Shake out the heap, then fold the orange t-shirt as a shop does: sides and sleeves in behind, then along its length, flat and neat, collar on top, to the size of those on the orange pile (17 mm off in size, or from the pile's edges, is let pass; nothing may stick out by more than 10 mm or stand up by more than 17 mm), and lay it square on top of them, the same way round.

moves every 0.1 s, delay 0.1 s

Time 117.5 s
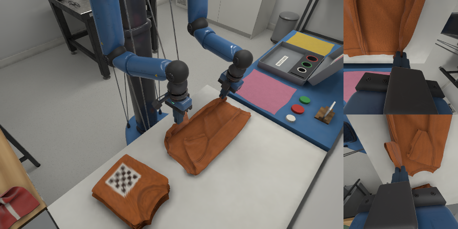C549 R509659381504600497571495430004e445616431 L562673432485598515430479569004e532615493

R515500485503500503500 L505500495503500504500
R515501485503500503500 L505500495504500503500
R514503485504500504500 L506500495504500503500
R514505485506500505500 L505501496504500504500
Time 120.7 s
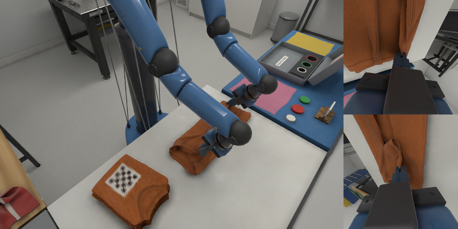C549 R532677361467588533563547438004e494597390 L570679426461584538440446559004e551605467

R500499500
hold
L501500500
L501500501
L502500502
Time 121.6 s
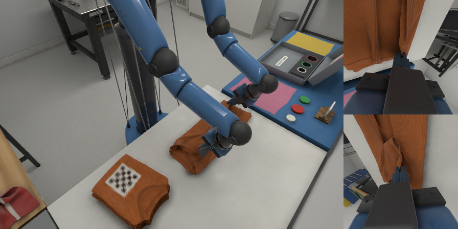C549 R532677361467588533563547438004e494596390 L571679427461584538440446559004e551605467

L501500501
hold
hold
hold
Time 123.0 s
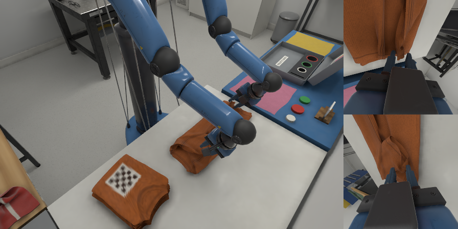C549 R535674359469590531563544436030e495595390 L575676424464586536439449560030e552604466

R499483492491505493500 L505483493491500491500
R496481493490506492500 L503481494490500490500
R494479492489506492500 L503479495490500490500
R493480491489506492500 L503478496490500490500
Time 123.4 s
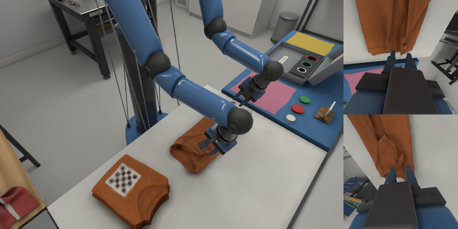C549 R535666355481596520563528427030e487603395 L578669420475594525433465566030e548608472

R492482491490506492500 L503480496490500490500
R489484492491506492500 L501482496491500490500
R485485493492507492500 L499483496491500490500
R481486495492507492500 L498483496491500491500
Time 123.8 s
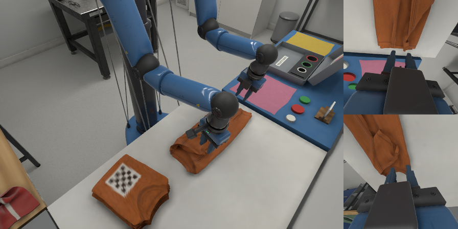C549 R532657351495600506558508419030e477609402 L579660419491599510429486569030e542611480

R478487497493506492500 L497484497491500492500
R477488498494505493500 L495485496491500492500
R477489498494505494500 L495487497492500492500
R477489498494506494500 L496487497493500493500
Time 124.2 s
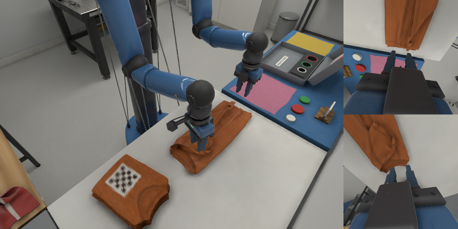C549 R522651349507600495550492414030e467613409 L577653417504600496429506570030e536614486

R478490498494505495500 L495488497494500494500
R483493498496503497500 L496491498495500495500
R489496499498502498500 L497495499497500497500
R495498500499501499500
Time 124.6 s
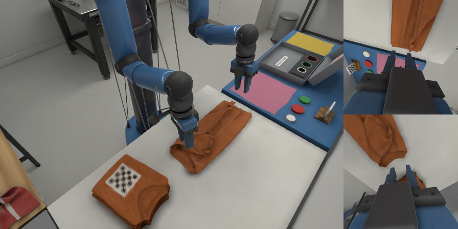C549 R513647348514598486542482411030e459615416 L575648416514598486430519569030e533615491

R499500500
L501500500500500500500
hold
hold
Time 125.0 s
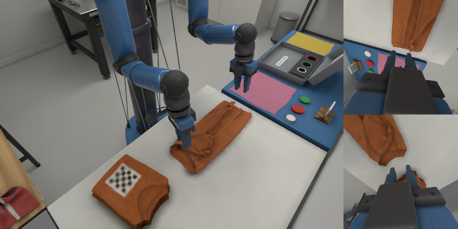C549 R512647348515598485541480411030e458615417 L575647416515598485430521568030e532615492

hold
hold
R500500501
L500500501
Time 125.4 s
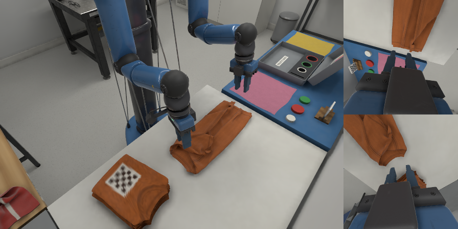C549 R512647348515598485541481411030e458615417 L575647416515598485430521568030e532615492

hold
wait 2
R498502503500499500470 L499502502501500500470
R497506507501498501500 L498506504501500501500
R497510511502496502500 L496511506501500502500
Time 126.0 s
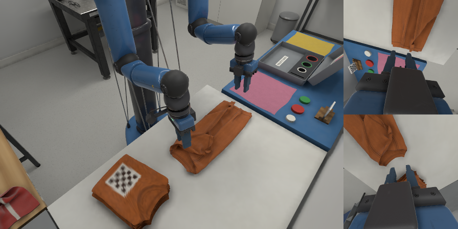C549 R512647349515598486542481411030e458615418 L575647416515598486430521568030e532615492

R496513514502494503500 L496514508502500502500
R496514515502494503500 L496515508503500502500
R496513515502494503500 L496515508503500503500
R496513515502494503500 L496515508503500503500
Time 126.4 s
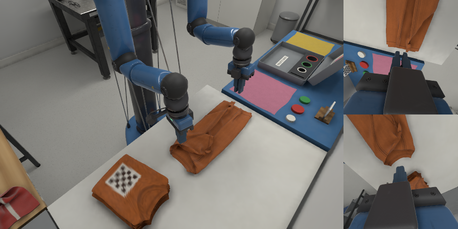C549 R510653354512599490549485414000e455616421 L573653419512599489429516569001e531615494

R495514515502493503500 L496515508503500503500
R495514515502493503500 L496515508503500503500
R495515515503492504500 L496515508503500503500
R496515514503491505500 L496515508503500504500
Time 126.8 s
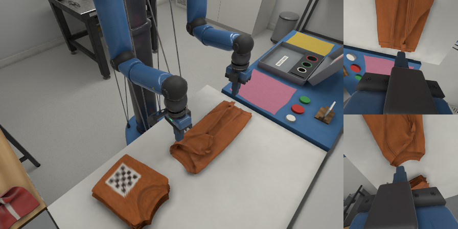C549 R508658360509599493557489419000e453616425 L572659422508599493429510569000e531616496

R496516512503491505500 L496515506504500504500
R496517509503492504500 L498516504503500503500
R497518506503494503500 L499516502502500502500
R498518504 L500515501
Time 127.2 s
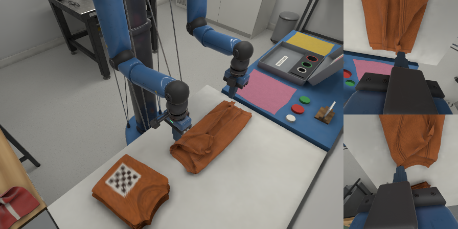C549 R506666366501600499569498428000e452616426 L570667425502600499428502570000e531616496

R499518503500499500500 L501514499501500501500
R499519503 L501516499
R499520502 L502518499
R499518501 L503518497
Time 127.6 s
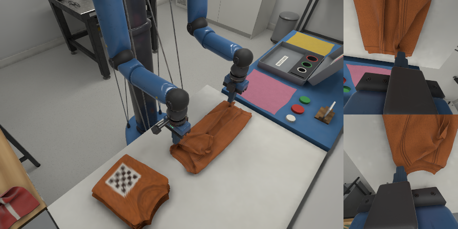C549 R506675368500600500571500430000e451616426 L571674425500600500428500570000e531615495

R499516501 L504517495
R499511501 L503513496
R499507500 L502508498
hold
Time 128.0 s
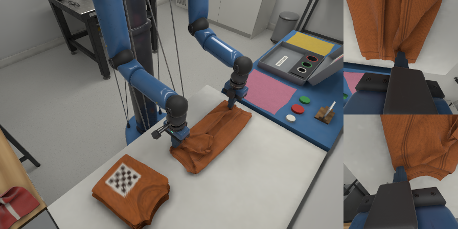C549 R505682368500600500571500430000e451616427 L572681424500600500428500570000e533615493

hold
L500500500
hold
hold
hold
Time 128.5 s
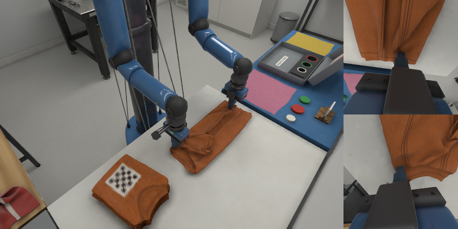C549 R505683368500600500571500430000e451616427 L572683424500600500428500570000e533615492

R500494500 L500493500
R500486500 L500486500
R501478500 L500478500
R502473500 L499473500
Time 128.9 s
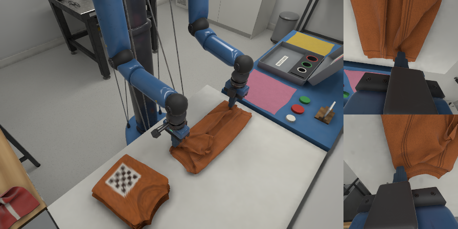C549 R505678368500600500571500430000e451616427 L572678424500600500428500570000e533615493

R509474498 L494474498
R517478495 L487479495
R523484494 L483485492
R527489493 L480489490500500500500
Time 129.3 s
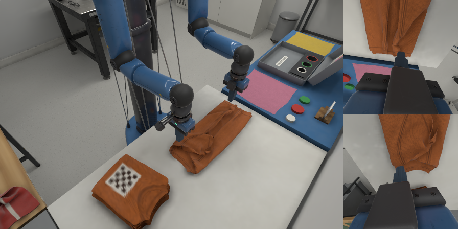C549 R510668367500600500571500430000e453616424 L568668422500600500428500570000e532615493

R528494493 L478494490
R529498494 L477498490
R529501495 L476501490
R528503495 L477502490
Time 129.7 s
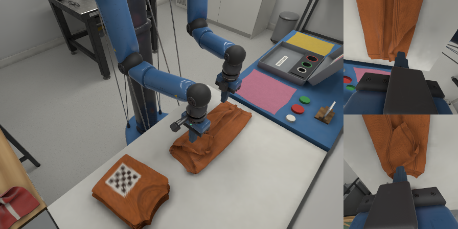C549 R523666364500600500571500430000e462615417 L559666417501600500428500570000e531615492

R521503496 L483503492
R513503497 L489502495
R506502499 L495501498
hold
